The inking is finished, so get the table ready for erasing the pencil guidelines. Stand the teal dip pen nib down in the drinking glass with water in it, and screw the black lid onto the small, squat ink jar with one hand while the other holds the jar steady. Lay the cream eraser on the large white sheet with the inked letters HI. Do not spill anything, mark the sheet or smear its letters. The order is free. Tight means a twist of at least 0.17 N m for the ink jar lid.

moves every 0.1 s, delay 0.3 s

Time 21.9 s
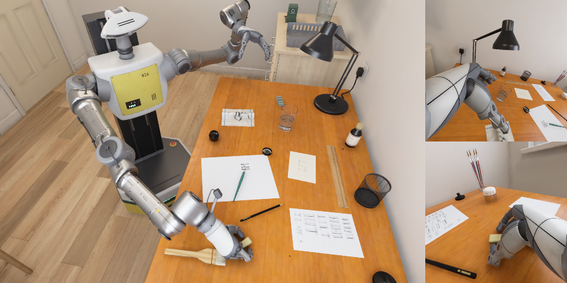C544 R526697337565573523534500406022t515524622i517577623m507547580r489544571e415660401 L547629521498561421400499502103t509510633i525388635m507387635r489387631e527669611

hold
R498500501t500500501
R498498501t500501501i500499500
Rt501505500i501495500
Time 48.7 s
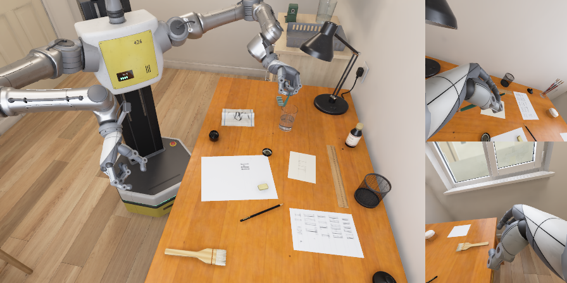C544 R445645363565571471459501409035t514516625i516586627m507547580r489543571e341590387 L574633453496547412401489498000t518456623i520442625m507452573r489455565e546593581

L516499526490496503500
L510499517493497502500
L505499508
hold
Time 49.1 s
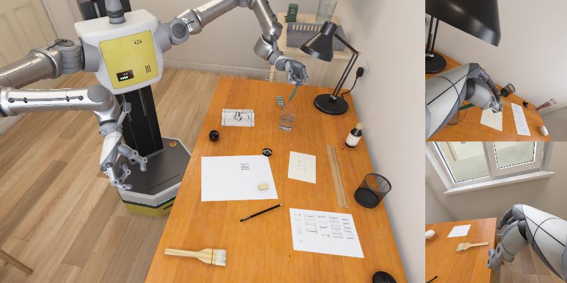C544 R445645363565571471459501409035t514516625i516586627m507547580r489543571e341590387 L584632467500529404402483495000t518456623i520442625m507452573r489455565e538581589

hold
L498498501
L498499500
L498504494499502499500
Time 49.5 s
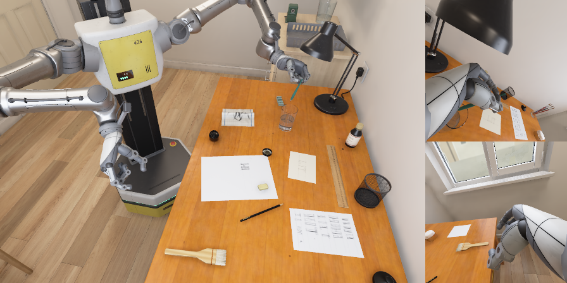C544 R445645363565571471459501409035t514516625i516586627m507547580r489543571e341590387 L586632468501526403402482494000t518456623i520442625m507452573r489455565e537580590

L497510488498504498500
L497515490499503499500
L497518494500502499500e509525497
L497521499499502499500e507534503
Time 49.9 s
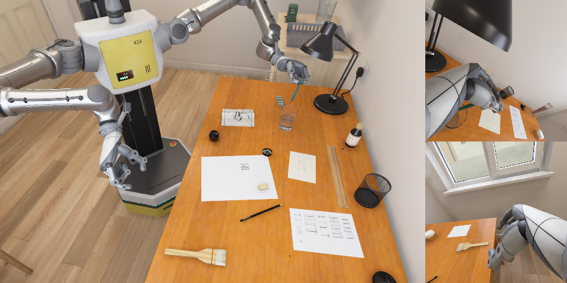C544 R445645363565571471459500409035t514516625i516586627m507547580r489543571e341590387 L585634466498524403402483497000t518456623i520442625m507452573r489455565e539584589

L499526505e504543510
L500530509e501548513
L500530509e499548512
L499528507e498544510
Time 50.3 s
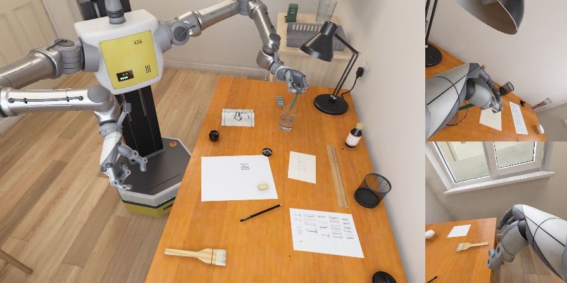C544 R445645363565571471459501409035t514516625i516586627m507547580r489543571e341590387 L585644464496524403401483500000t518456623i520442625m507452573r489455565e542597590

L499521504e497536506
L498515501e498527502
L498512501e499520499
L498510501t500497499i500503498e499516499
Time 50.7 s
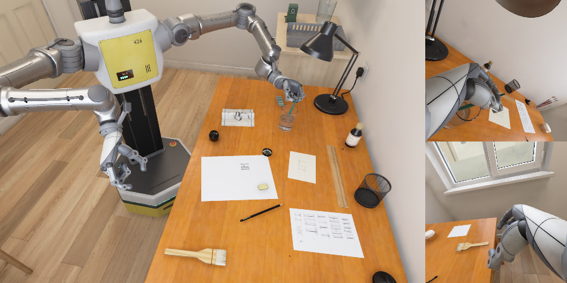C544 R446645363565571471459501409035t514516625i516586627m507547580r489543571e341590387 L586657467496524403401483500000t518456623i520442625m507452573r489455565e541615595

Lt500499500i500501500e500508498
Lt500501500i500499500
hold
Lt500502500i500498500
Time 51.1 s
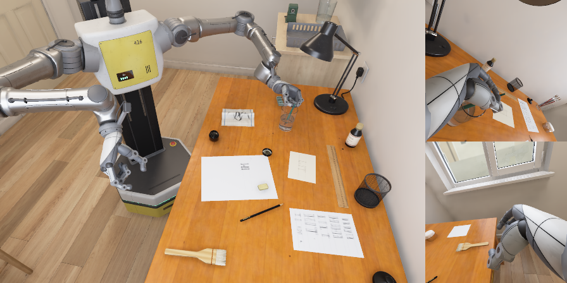C544 R445645363565571471459500409035t514516625i516586627m507547580r489543571e341590387 L585661467496524403401483500000t518456623i520442624m507452573r489455565e540621596

Lt499504500i499496500m500500502r500501502
Lt499507499i499494499r500501504
Lt499509499i499492499m500499504r500501505
Lt498510499i498490499m500500502r500501504
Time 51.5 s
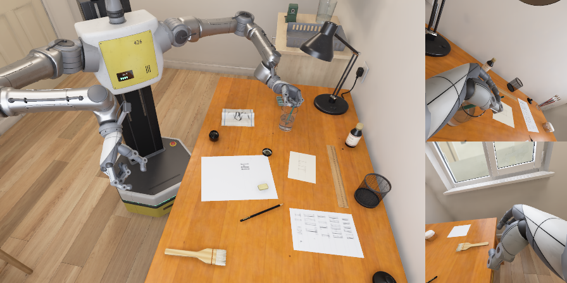C544 R445645363565571471459501409035t514516625i516586627m507547580r489543571e341590387 L585661467496524403401483500000t518458623i520440625m507452573r489455565e540622596

Lt499509500i499491500m500500502
Li499494500m500500502
Lm500500502r500500501
Lm500501503
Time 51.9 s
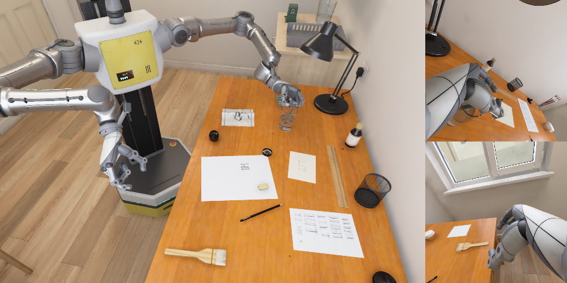C544 R445645363565571471459500409035t514516625i516586627m507547580r489543571e341590387 L585661467496524403401483500013t516469622i518429623m507452576r489457570e540621596

hold
hold
Lm500500501
hold
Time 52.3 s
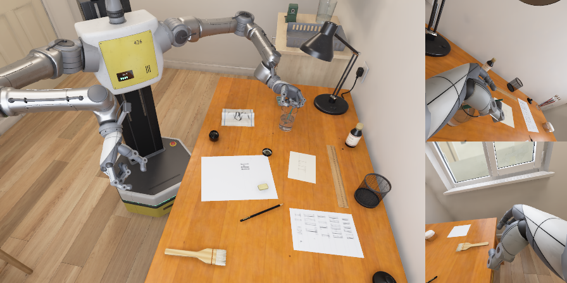C544 R445645363565571471459500409035t514516625i516586627m507547580r489543571e341590387 L585661467496524403401483500016t516472622i518426624m507453579r489457571e540621596

hold
hold
L498488502e500495500
L498477502e499490504
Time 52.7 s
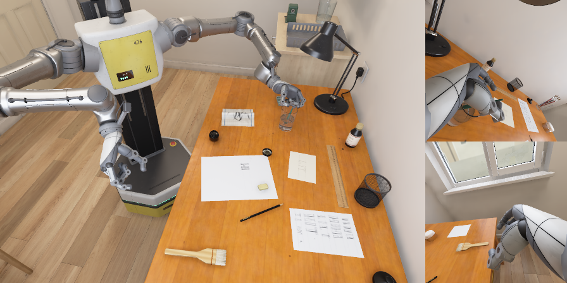C544 R445645363565571471459500409035t514516625i516586627m507547580r489543571e341590387 L585661467496524403401483500016t516472622i518426624m507453580r489457571e540621596

L498469502e499486504
L497463500501500500500t500502500i500498500e500481501
Re502500500 L492456495504499499500t499505500i499495500e503470496
L486454490509499499500t499509500i499492500e505454488
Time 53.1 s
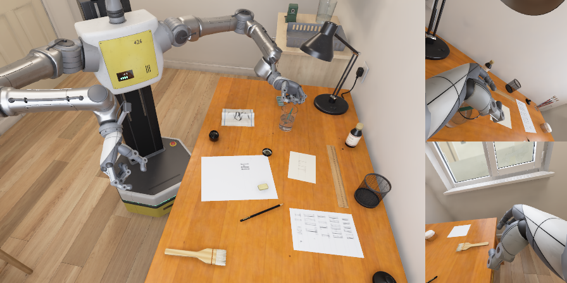C544 R445645363565571471459501409035t514516625i516586627m507547580r489543571e341590387 L585653468496524403401483500016t516472622i518426624m507453580r489457571e539617597

L478460485513498499500t499509502i499492501
L474471483516497498500
L473491483518497498500
L473509483518498498500
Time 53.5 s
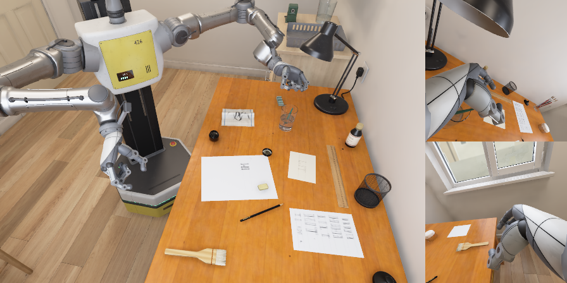C544 R445645363565571471459500409035t514516625i516586627m507547580r489543571e341590387 L580635464499536407401485495028t515480622i517419624m507453580r489457571e541600593

L473524482518498498500
L474533482517498499500e518538455
L476539483515498499500e514536457
L479543485513498498500e509537459
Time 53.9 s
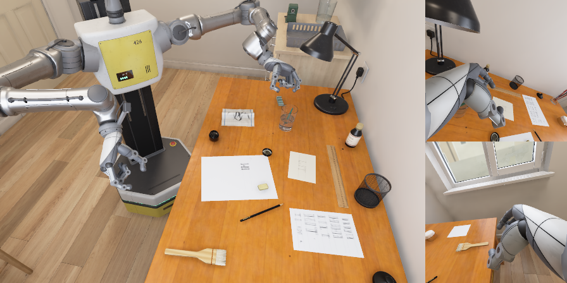C544 R446645363565571471459500409035t514516625i516586627m507547580r489543571e342590387 L569639457504560420401490487032t514483624i516416625m507453580r489457571e548609580

L482546488511498498500e506535467
L486547491509498499500
L488547493508499500500
L489543493507499499500
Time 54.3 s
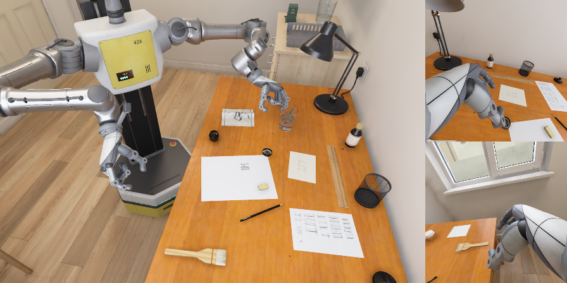C544 R445645363565571471459501409035t514516625i516586627m507547580r489543571e341590387 L560659451508575434402496483032t514483624i516416625m507453580r489457571e552624563

L491532495505499499500
L494520497503499500500
L497510499
hold
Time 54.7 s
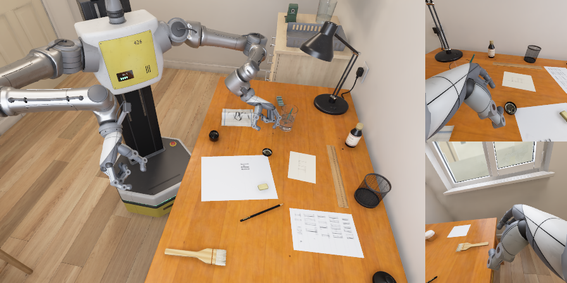C544 R445645363565571471459501409035t514516625i516586627m507547580r489543571e341590387 L555678448510581442402498481032t514483624i516416625m507453580r489457571e552635555

hold
hold
L501506493
L502514485
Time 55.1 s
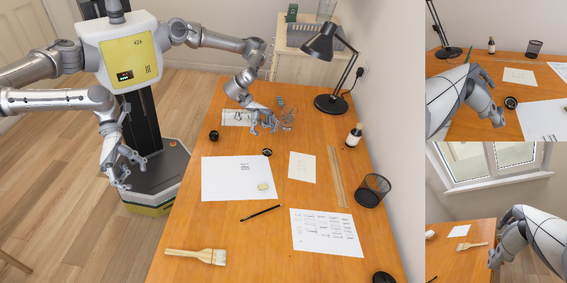C544 R445645363565571471459501409035t514516625i516586627m507547580r489543571e341590387 L555681447510582443402498481032t514483624i516416625m507453580r489457571e551637553

L503519480
L503521478
L503520482
L502517489500500499500
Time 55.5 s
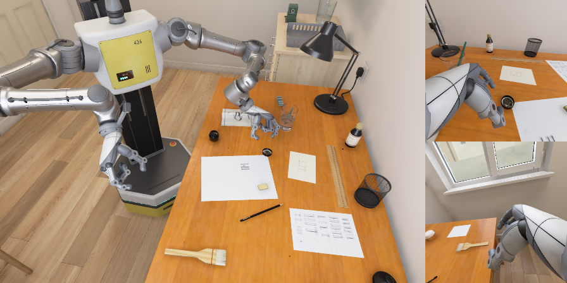C544 R445645363565571471459501409035t514516625i516586627m507547580r489543571e341590387 L556686441510582443402498481032t514483624i516416625m507453580r489457571e550641548

L500513494
L499511497
L499507499500500500500
hold
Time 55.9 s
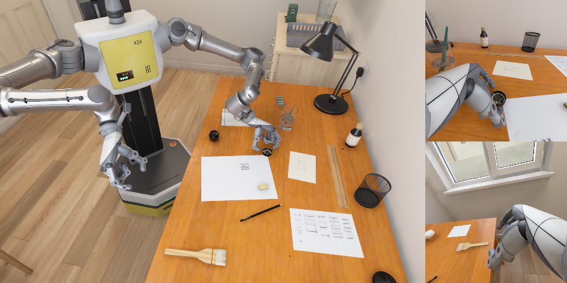C544 R445645363565571471459501409035t514516625i516586627m507547580r489543571e341590387 L557695435510582443402499481032t514483624i516416625m507453580r489457571e549647543

hold
L499500500
L498500499t500498499i500502499
Lt501495499i500505499
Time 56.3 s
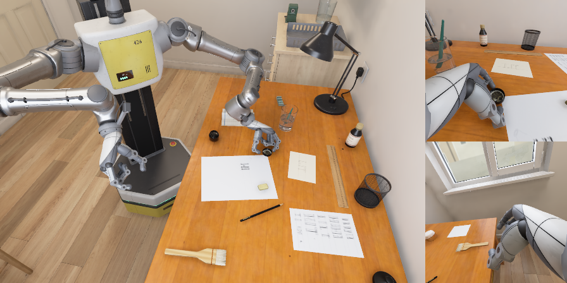C544 R445645363565571471459501409035t514516625i516586627m507547580r489543571e341590387 L557696435510582443402499481032t514483624i516416625m507453580r489457571e548647543

hold
L499499501
Li500505500
Li501505500
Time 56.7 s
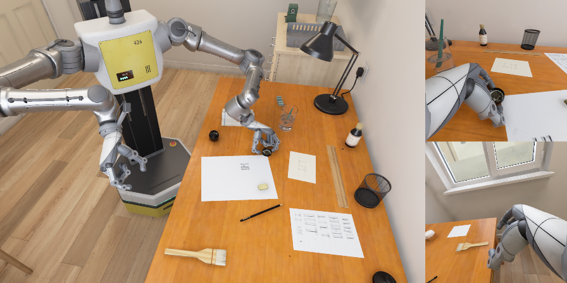C544 R445645363565571471459501409035t514516625i516586627m507547580r489543571e341590387 L556697435510582443402499481026t515479623i517420624m507453580r489457571e548648542

Lt499504500i500505500
Lt499503500i500501499
Lt500498500i501503499m500500498r500500499
Lt501494499i501506498m500500496r500500497
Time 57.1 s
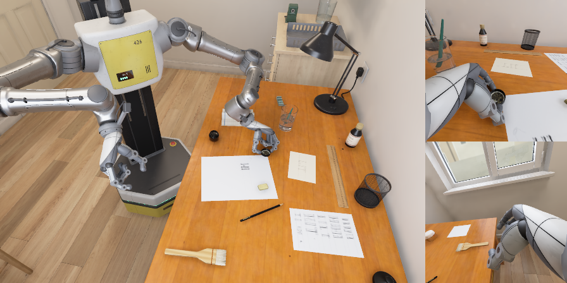C544 R445645363565571471459501409035t514516625i516586627m507547580r489543571e341590387 L556697435510582443402499481023t515478623i517424624m507453580r489457571e548648542

hold
Lt500496499m500500497r500500497
L499498500t500496499m500500497r500500497
L499494500m500500497r500500497
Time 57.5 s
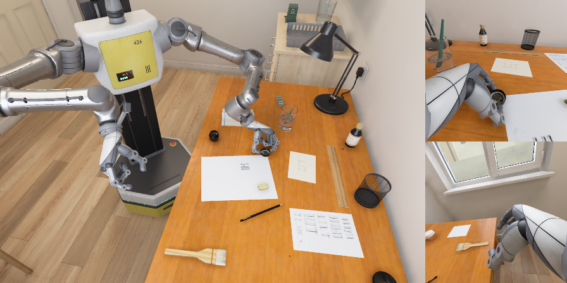C544 R445645363565571471459501409035t514516625i516586627m507547580r489543571e341590387 L556697435510582443402499481022t515479622i518427623m507453577r489457569e548648542

L499490500t500495499m500500497r500500497
L500486501t500495499m500500497r500499497
L500483501t500495499m500500497
L499478501t500495500m500499498r500499498e502493498
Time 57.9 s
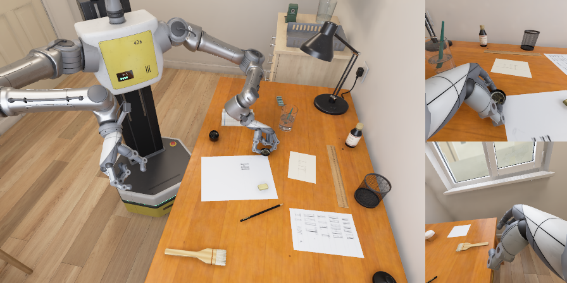C544 R445645363565571471459501409035t514516625i516586627m507547580r489543571e341590387 L556695435510582443402499481022t515479622i518427623m507453573r489457565e548647542

L499474500t500495500i501505499m500499498r500499498e503492498
L499478500t500495500
L499484500t500495499r500499499
L499492501t500495499
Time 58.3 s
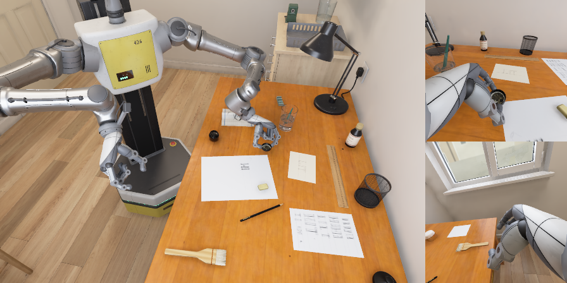C544 R445645363565571471459501409035t514516625i516586627m507547580r489543571e341590387 L556686435510582443402499481023t515478622i518427623m507452570r489455563e550643542

Lt500495499m500500499
Lt500495499i500506498r500499499
Lt500494499
Lt500494499i501506498
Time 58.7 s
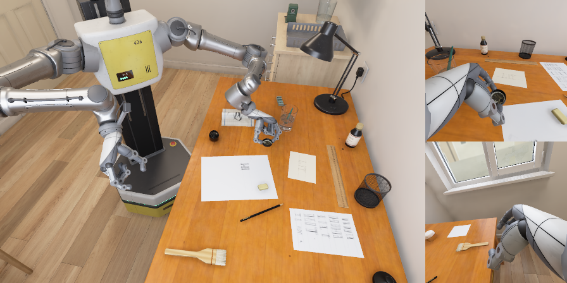C544 R445645363565571471459501409035t514516625i516586627m507547580r489543571e341590387 L556682435510582444402499481023t515478622i518427623m507452569r489454562e550641542

Lt500494499m500500499
Rt500500501i500501501
Rt499495505i502507506m499501512
Rt497486509i503517509m498511534
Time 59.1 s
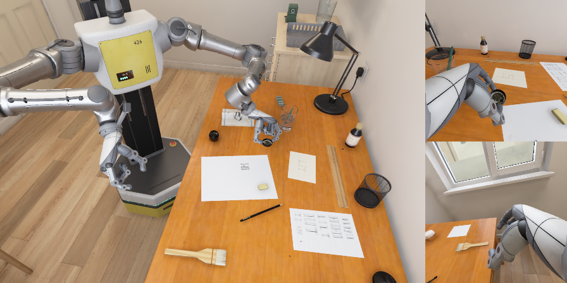C544 R445645363565571471459501409035t514516625i516586627m507547580r489543571e341590387 L556682435510582443402499481022t515478622i518427623m507452569r489453561e550641542

Rt496480507i507519507m499541550
Rt496480503i506517502m500556542
Ri506509500m502548520
Ri504505499m501527503
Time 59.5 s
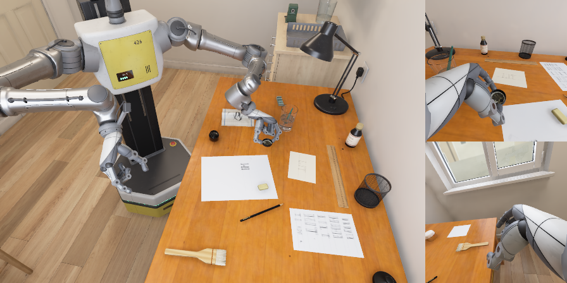C544 R445645363565571471459501409061t511503634i519602635m505558615r489543571e341590387 L556682435510582443402499481022t515478622i518427623m507452568r489453561e550641542

Rm501514500
Rt500499500i501500500m500508500
Rt500503500i500502499m500497500 L499497501
R502499504501498498500t501506501i500499500m500490500 L499489500
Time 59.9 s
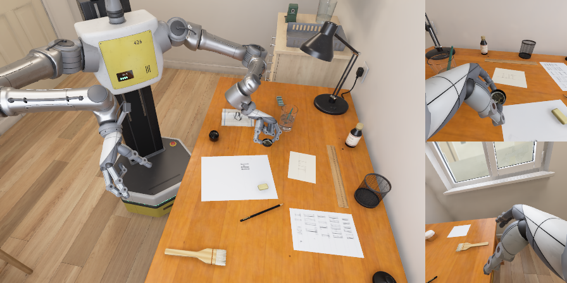C544 R445645363565571471459501409102t509491633i525609636m507608635r489543571e341590387 L556682435510582443402499481022t515478622i518427623m507452568r489453561e550641542

R505500509503496495500t502510501i500495500m500488500 L499480500500500501500
R507500514505494492500t501509501i500494499m500489500 L492473501499497505500
R510500518507492490500t501506500m500490500 L485471501498492510500
R513501520508490489500m500489500 L481475501498490513500
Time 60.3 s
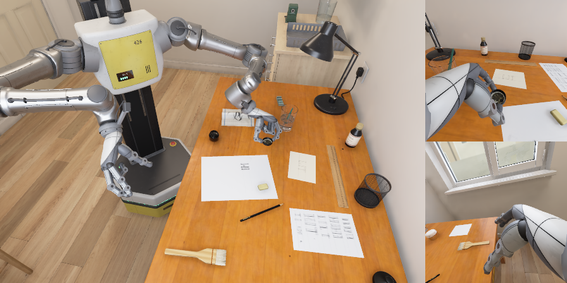C544 R447645364568569474461504408091t510495634i525604637m507602635r489543571e340590387 L556677435509582443402498481022t515478622i518427623m507452568r489453561e551639541

R514501520508489488500t500502498i500497499m500494500 L479481500498490514500e502490484
R514501521509489487500t501505500i500493500m500495500 L479483500497489515500e504482486
R514501521509489487500t501508500i500490500m500496500 L479484501497489515500e502484485
R514501521508490488500t502510500i500489500 L478486501497489515500e502486488
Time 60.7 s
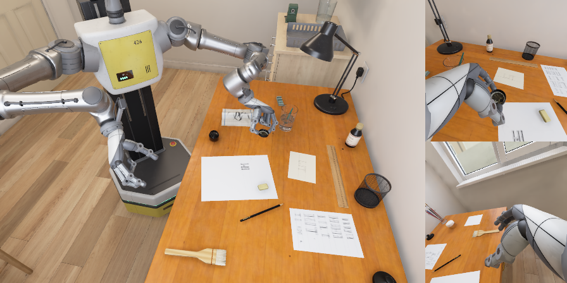C544 R453645373580559492476520405077t511502634i525600636m507590635r489543571e336594387 L548667435503581441407480469022t515478622i518427623m507452568r489453561e552635536

R514501522508490488500t501505500i500501500m500499500 L478487501497489515500e502484489
R515501522509489487500t500503500i500499500m500497500r500500499 L479486501498490515500e502482490
R515502521509489487500t500499500i500499500m500499500r500501500 L478486501498490515500e503481493
R515502521508489487500t501503500 L478486501497489515500e501485492
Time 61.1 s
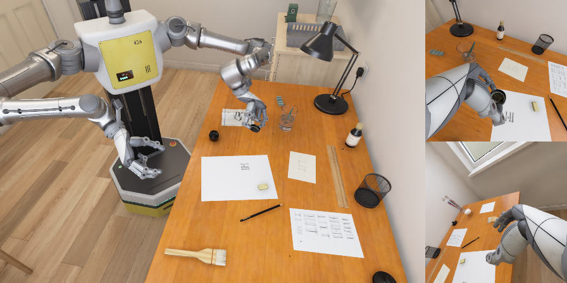C544 R459645382589545509493533406061t512511634i525589636m507586635r489543571e334598388 L540661435496578437419461457022t515478622i518427623m507452568r489453561e553630532

R515502521508489487500t501504500i500496500m500501500r500500501 L479487501497489516500e501488495
R515503522509490488500t500503500i500499500m500499500 L479487501497489516500e500494495
R516503522509490488500t500506499i500497499m500497499r500500498 L478487502497489515500e499501494
R516502521508489487500t500501500i500498500m500501500r500500499 L478487502497490515500
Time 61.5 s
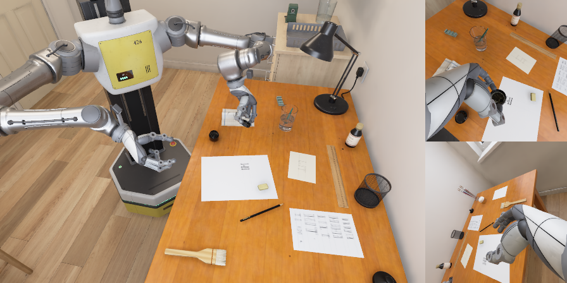C544 R468646393592522531519545413057t513514634i525588636m507585635r489544571e334607387 L529655435489573432440441446022t515478622i518427623m507452568r489453561e554621529

R516502522508489487500r500500501 L479487501497490515500e499500495
R516503522508490488500r500500501 L478487501497490515500e500493497
R516503522508490488500 L478486501497490515500e500496497
R517502523509490488500 L478486502497489515500
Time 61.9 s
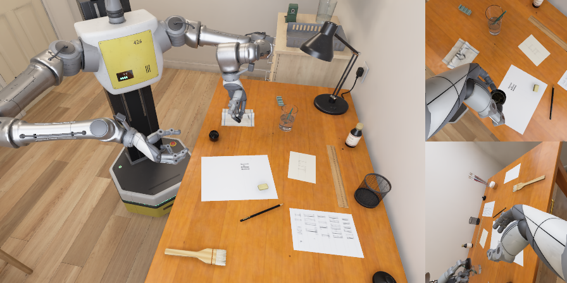C544 R475646403588500547541550424053t513516634i525586636m507585635r489544571e337617386 L520649435485567427464428441022t515478622i518427623m507452568r489453561e553621527

R518501524509490488500 L478487501497489515500
R519499524507491489500 L479488501497490515500
R520498524506492490500 L480488501497491514500
R521495524505495493500 L485490501498493510500
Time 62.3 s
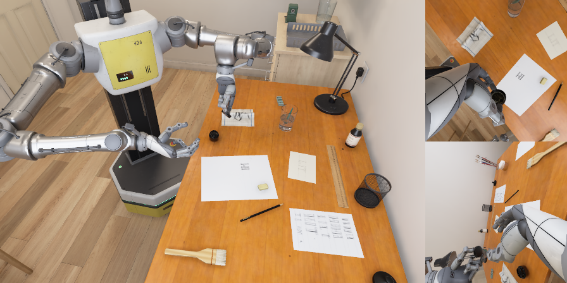C544 R483646414578478559561550438054t513516634i525585636m507586635r489544571e345629386 L510643435484560422492420440022t515478622i518427623m507452568r489453561e553620525

R521492523503497497500 L489494501499496507500
R517491519501499499500 L494497501499498504500
R513492514
R507495508
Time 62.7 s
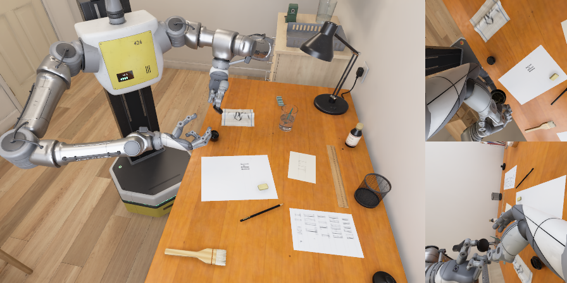C544 R492644424569466563571547448054t513516634i525585636m507586635r489544571e356639388 L504639435484555418511419443022t515478622i518427623m507452568r489453561e553623524

hold
hold
hold
hold
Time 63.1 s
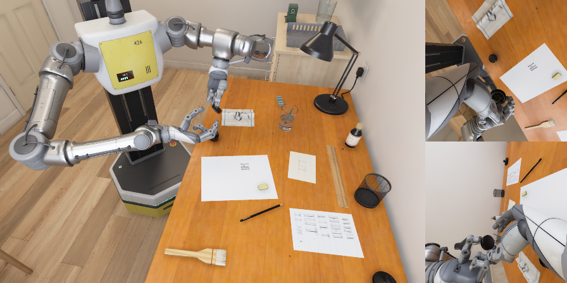C544 R496642428569465563571547448054t513516634i525585636m507586635r489544571e361641388 L503639435484555418513419443022t515478622i518427623m507452568r489453561e553623525

hold
R499500501
hold
R500500501
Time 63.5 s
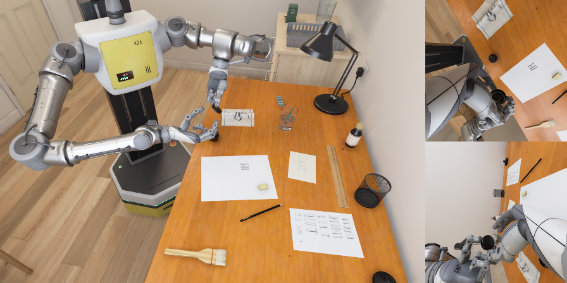C544 R496642428569465563571547448054t513516634i525585636m507586635r489544571e360641388 L503639435484555418513419443022t515478622i518427623m507452568r489453561e553623525

hold
R499499501
hold
R501498503500500499500
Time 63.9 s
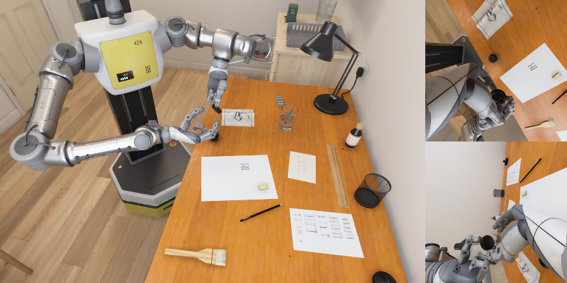C544 R496642428569465563571547448054t513516634i525585636m507586635r489544571e361642388 L503639435484555418513419443022t515478622i518427623m507452568r489453561e553623525

R506497506502501498500
R509496509
R509495510502501499500
R507496509
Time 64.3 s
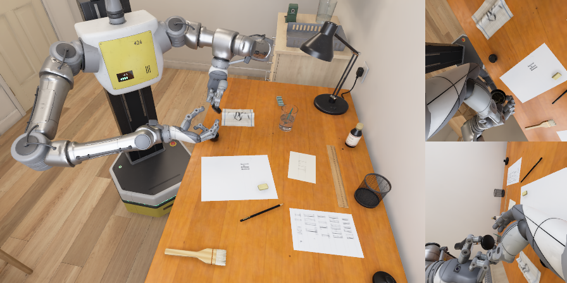C544 R497642429569464562571547448054t513516634i525585636m507586635r489544571e362644389 L503639435484555418513419443022t515478622i518427623m507452568r489453561e553623525

R506495507
R505496505
R502497503
hold
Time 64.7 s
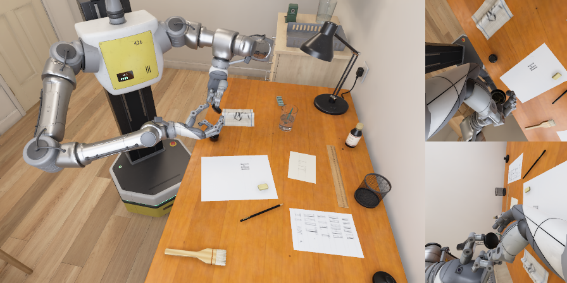C544 R501640432569462561571547448054t513516634i525585636m507586635r489544571e366649391 L503639435484555418513419443022t515478622i518427623m507452568r489453561e553623525

R498499501
Rt501503500i500497500m500497500
Rt501505500i500495500m500495500
Rt501505500i500495500m500495500
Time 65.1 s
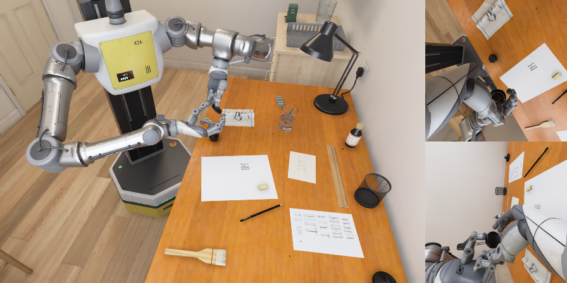C544 R502639433569462561571547448054t513516634i525585636m507586635r489544571e367649392 L503639435483555418513419443022t515478622i518427623m507452568r489453561e553623525

Rt501504500i500494500m500495500
Rt501504500i500494500m500495500
Rt501504500i500494500m500495500
Rt501504500i500494500m500495500
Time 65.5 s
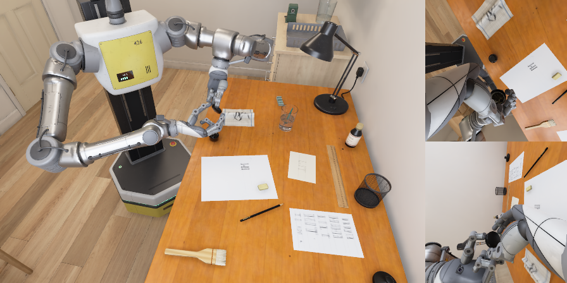C544 R502639433569462561571547448043t514521634i525580636m507581635r489544571e367649392 L503639435483555418513419443022t515478622i518427623m507452568r489453561e553623525

Rt500499500i500499500m500495500
Rm500495500
Rt500504499i500496499m500499499
Rt501511498i500493498m500496498r500500498
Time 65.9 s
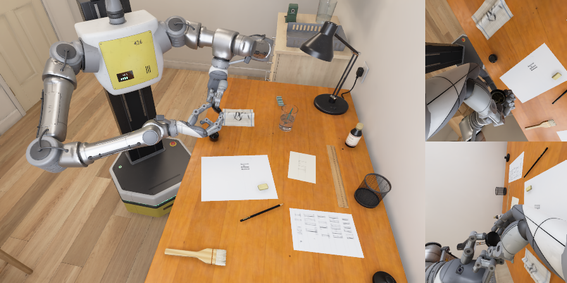C544 R502639433569462561571547448036t514523634i525575636m507575635r489544571e367649392 L503639435483555418513419443022t515478622i518427623m507452568r489453561e553623525

Rt501514498i499491498m500495498r500500497
Rt501513498r500500497
Rt501512498r500500497
Rt501512497m500494498r500500497
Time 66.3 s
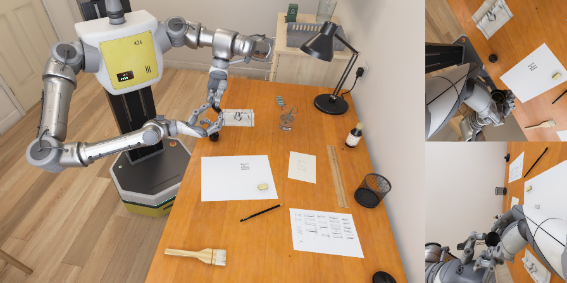C544 R502639433569462561571547448034t514524634i526574635m507574635r489544570e367649392 L503639435484555418513419443022t515478622i518427623m507452568r489453561e553623525

Rt501513497r500500497
Rt501513497r500500497
Rt501513498i499491498r500501497
Rt501514498r500501497
